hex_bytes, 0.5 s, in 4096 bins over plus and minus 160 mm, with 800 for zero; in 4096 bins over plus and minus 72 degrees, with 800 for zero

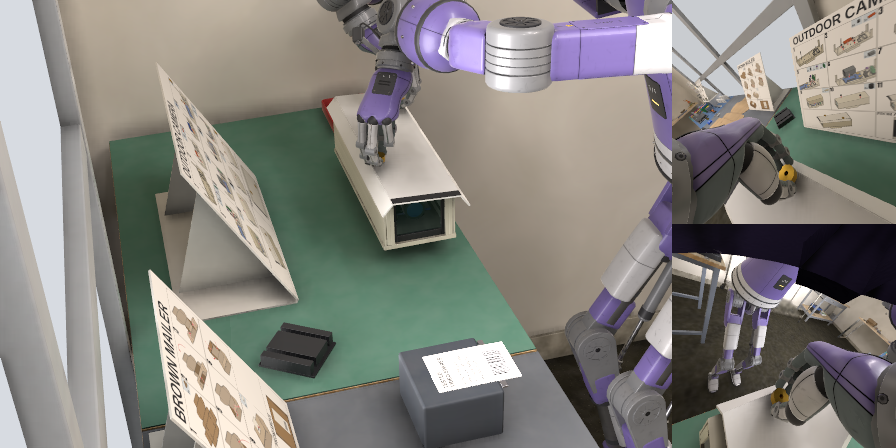R 59 831 1744, 0 100 -1, 81 -1 -58, 19, tips 16 29 125, 24 64 126, 6 62 125, -10 43 56. L 15 832 1538, 0 100 0, 39 0 92, 19, tips 13 -28 124, 24 -62 125, 6 -62 125, -10 -43 56. Base. Camera 959, -3 53 85, 100 6 0

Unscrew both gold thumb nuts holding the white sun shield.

7FC8087F8803807B1FB268027A180580186780580086C8058087F982E8008048007FA80CB1AB407FB8628048007A58028007A8805800800800800800800
